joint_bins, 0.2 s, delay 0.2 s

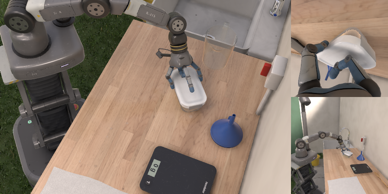R joints -63 66 48 -33 56 -3, 375 471 62, 51 0 -86, 12 99 7, 93, tips 0 -43 125, -17 0 79, 0 63 124, -95 0 109. Torso joints 293. Camera 1084 -30 1224, -50 25 -83, 39 92 3

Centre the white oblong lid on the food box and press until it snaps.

128 130 127 127 127 129 156 128 128 128 128 128 128 128 128 128 128 128 128 128
